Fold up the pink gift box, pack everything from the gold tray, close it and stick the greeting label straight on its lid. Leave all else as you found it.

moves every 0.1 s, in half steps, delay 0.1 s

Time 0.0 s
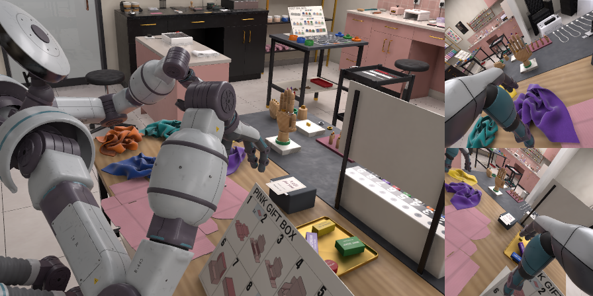C526 R512628479501600500572499569119t521487652i530630654m506630655e462654386 L488646616501600500428501431119t521514652i530370654m506370654e389656651

hold
R500498500 L500498500
R500490500e503496505 L500490500e500492498
R500482500e505490507 L500480500e499484496
R498474500e505482505 L500470500e499474494
R498466498e503474505 L498466500e497470493
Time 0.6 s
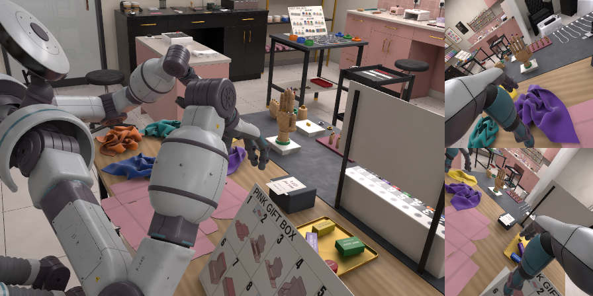C526 R512625479501600500572499569119t521487652i530630654m506630655e463653387 L488644616501600500428501431119t521514652i530370654m506370654e389654651

R500458500e505466505 L498458500e497462492
R500450500e507460505 L500450500e499458492
R500446500500500500500e509454505 L500444500e503456490
R500448500e508456503 L500448500e503458490
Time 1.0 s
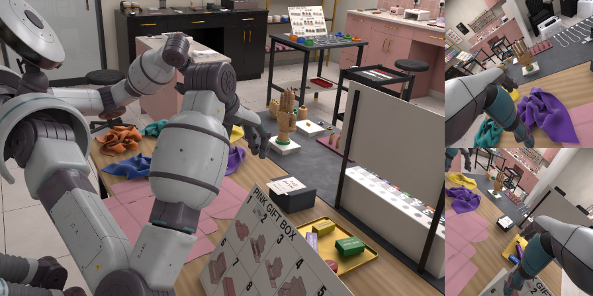C526 R512616478501600500572499569119t521487652i530630654m506630655e464645388 L488634616501600500428501431119t521514652i530370654m506370654e389646649

R500452500e506458503 L500452498502500498500e501460492
R500456500e504462503 L500456500e499462494
R500460500e502464502 L500458500e499462494
R500460502e502464502 L500460500e499462492
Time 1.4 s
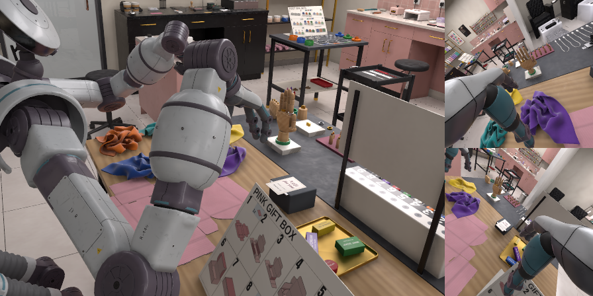C526 R512605478501600501572499569119t521487652i530630654m506630655e466636389 L488623616501600501428502431119t521514652i530370654m506370654e389637647

R500456500e502460500 L500456500e499460492
R500454500500500498500e502458500 L500454500e499458492
R500458500e500462500 L500458500e499462492
R500460500e500464500 L500458500e499464492
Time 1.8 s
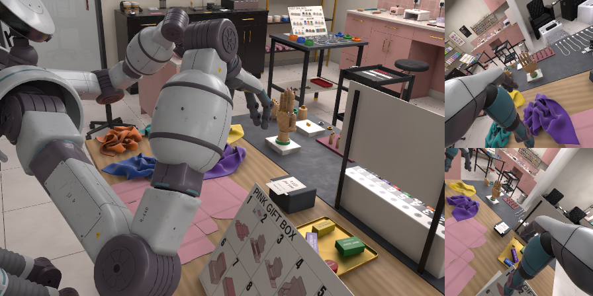C526 R512596478501600501572498569119t521487652i530630654m506630655e467627389 L488614616501600501428502431119t521514652i530370654m506370654e389628645

R500460500e500464502 L500458500e499464492
R500456500e502460502 L500456500e497460490
R500454500e500458500 L500454500e497458490
R498456500502500500500e498460500 L500454500e495458489
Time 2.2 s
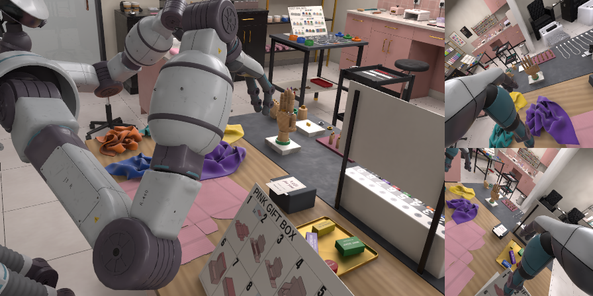C526 R512587478502600501572498569119t521487652i530630654m506630655e467618389 L488604616501600501428502431119t521514652i530370654m506370654e389620643

R498456498e498460500 L500456498e494458489
R498456498e498458500 L500452498500500498500e494456489
R500456500e498456500 L500454498e492456489
R500458500e496456497 L498458500e490456486
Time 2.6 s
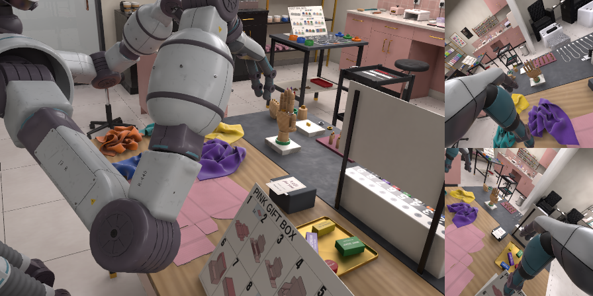C526 R512577478502600502572498569119t521487652i530630654m506630655e467609389 L488594616502600501428502431119t521514652i530370654m506370654e388610641

R500456500500500498500e496456497 L498456500e490454484
R498458500e494458497 L498458500e488456484
R498458500e494456497 L500458500e488454482
R500458498e495456495 L500458500e487454480
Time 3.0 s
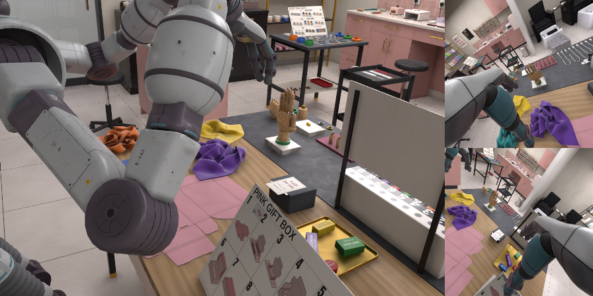C526 R512567478502600502572497569119t521487652i530630654m506630655e466599389 L488584616502600501428502431119t521514652i530370654m506370654e386601638

R500460500e493454495 L500460500e485456478
R500464502e493456493 L500466500e483460475
R502470502500500500500e491460493 L500474502e482464473
R502480502e489464492 L500484500500500500500e478470471
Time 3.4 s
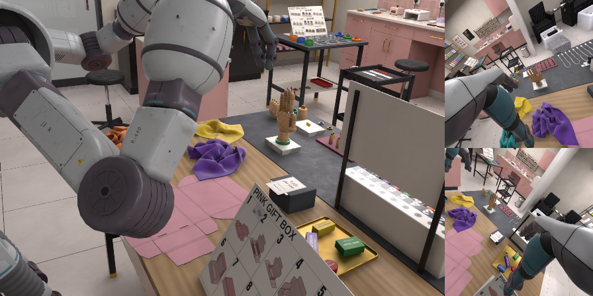C526 R512559478502600502572497569119t521487652i530630654m506630655e465589387 L488576616502600501428502431119t521514652i530370654m506370654e383591633

R502490502498500502500e493476495 L502496500500500502500e486484474
R504500503 L504506501e497504481
R504506503 L504516503498500502500
hold
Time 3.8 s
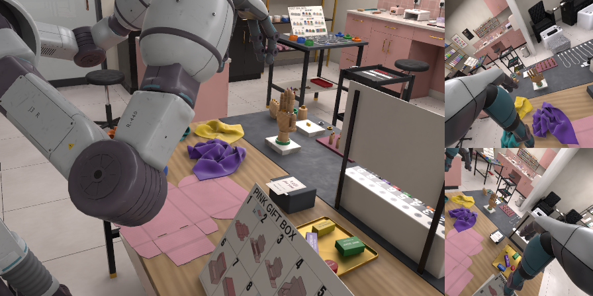C526 R512557478501600500572500569119t521487652i530630654m506630655e463583386 L488575616501600500428501431119t521514652i530370654m506370654e380588627

R500492500
hold
hold
B497498496
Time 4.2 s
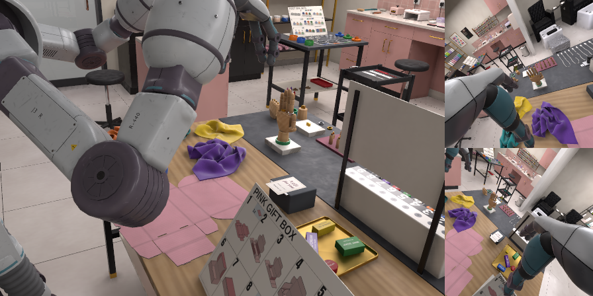C526 R513557479501600500572499569119t521487652i530630654m506630655e463584387 L488576616500600499428500431119t521514652i530370654m506370654e380588627

B489492486
B479484473
B469477461
B462473452
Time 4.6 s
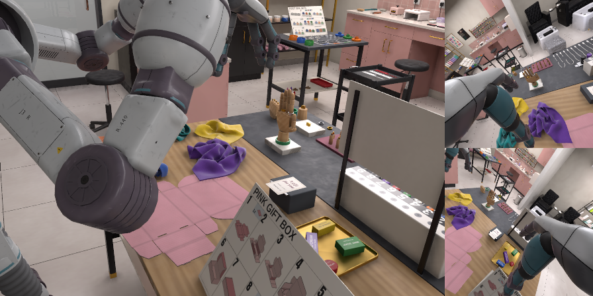C526 R511557469501600499575500566119t521487652i530630654m506630654e458584376 L492577607500600498425499434119t521514652i530370654m506370654e384589620

B458471447
B457471447
B461473451
B468477459
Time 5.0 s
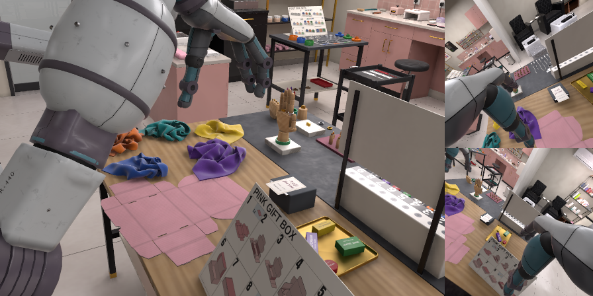C526 R498557419501600501584499554119t521487652i530630654m506630654e432584339 L501575558500600500416500446119t521514652i530370654m506370654e397588591

B477483470
B487491483
hold
hold
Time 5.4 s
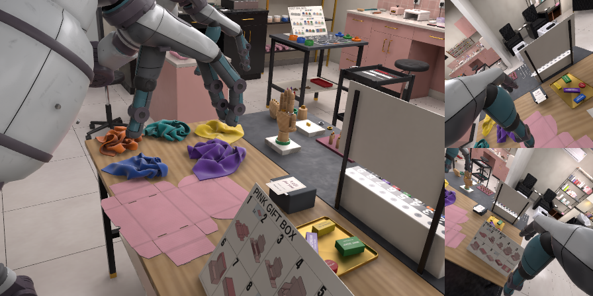C526 R486557390502600501589498545119t521486652i530630654m506630654e413584318 L502575529501600500411501454119t521514652i530370654m506370654e402588572

hold
hold
hold
hold
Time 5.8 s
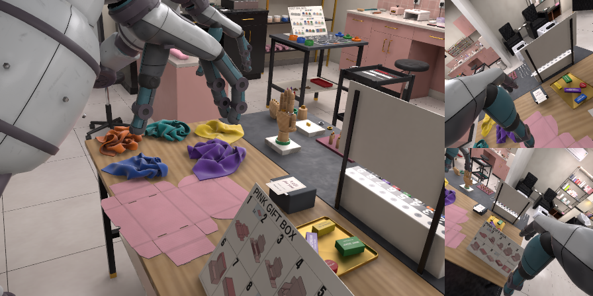C526 R487557394501600500589499546119t521486652i530630654m506630654e414584319 L503576533500600499411500454119t521514652i530370654m506370654e402588573

hold
hold
hold
hold
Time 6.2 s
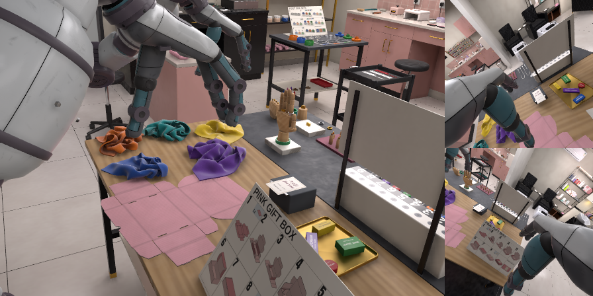C526 R487557392501600500589499545119t521486652i530630654m506630654e413584318 L503575530501600500411500454119t521514652i530370654m506370654e402588573

R500500498 L500498498 E507500
E529500
E562500
E592501
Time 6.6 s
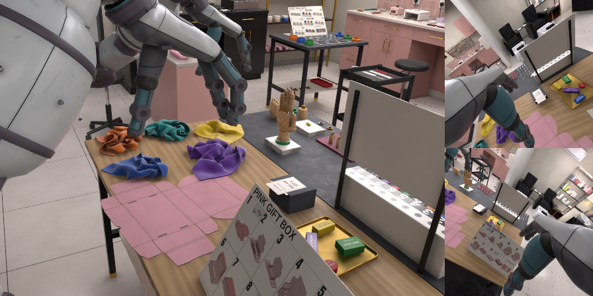C526 R487557392501600500589499545119t521486652i530630654m506630654e413584318 L503575531501600500411500454119t521514652i530370654m506370654e402588573

E608501
E604501
L500500500 E581500
hold
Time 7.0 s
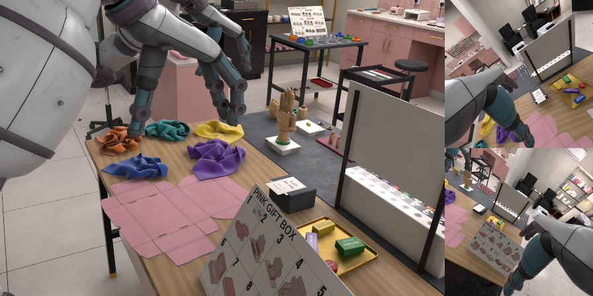C526 R487557393501600500589499545119t521486652i530630654m506630654e413584318 L503575531500600499411500454119t521514652i530370654m506370654e402588573

hold
hold
hold
hold
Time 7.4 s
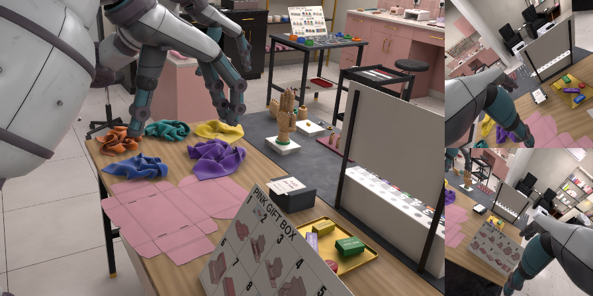C526 R487557392501600500589499545119t521486652i530630654m506630654e413584318 L503575531501600500411500454119t521514652i530370654m506370654e402588573

hold
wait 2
R501504503
R504510506
R507518513501502503500e505510507
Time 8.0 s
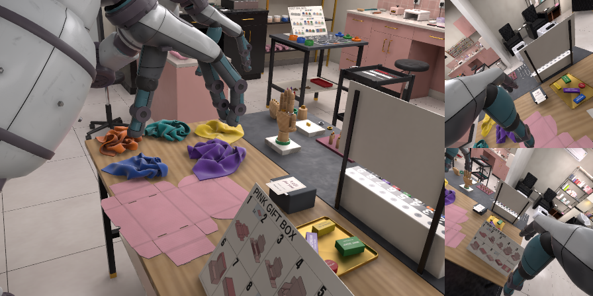C526 R487557393501600500589499545119t521486652i530630654m506630654e413584318 L503575531501600500411500454119t521514652i530370654m506370654e402588573

R512524517502502505500e512516513
R517532524502502505500e512520513
R518542531502502505500e514522516
R519546539502502505500e516528522
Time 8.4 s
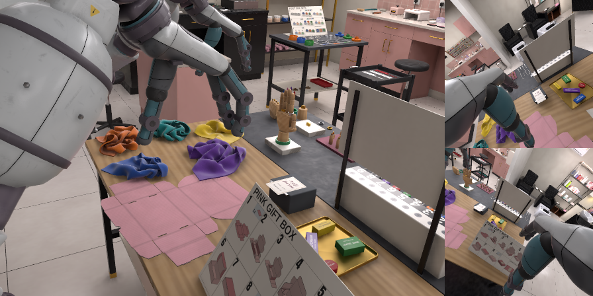C526 R490563397498600501590502544119t521486652i530630654m506630654e415587320 L503575531500600500411500454119t521514652i530370654m506370654e402588573

R519550547504502506500e519530525
R519554555504500506500e521532529
R518564563502500505500e522534531
R518562572502500505500e528536539
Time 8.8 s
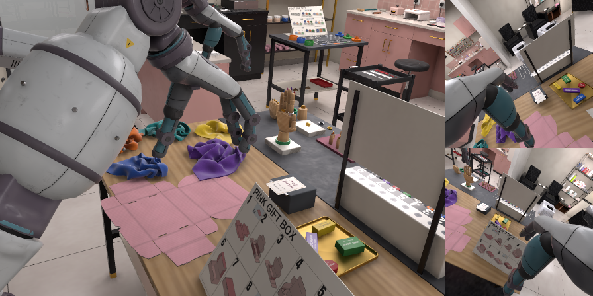C526 R493575408492600503590506544119t521486652i530630654m506630654e419592326 L503576531500600500411500454119t521514652i530370654m506370654e402588573

R516560580502498505500e530534542
R512564587500498504500e533532546
R508562591501498503500e533530546
R505558597501496503500e534528548
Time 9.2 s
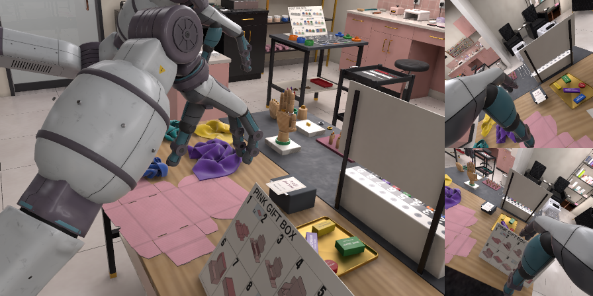C526 R496588426488599503589509544119t521486652i530630654m506630654e426599335 L503575531500600500411500454119t521514652i530370654m506370654e402588573

R499556600499494502500e536524552
R495550603500494500500e535518551
R489550602500494500500e534516553
R486544598498492499500e533512550
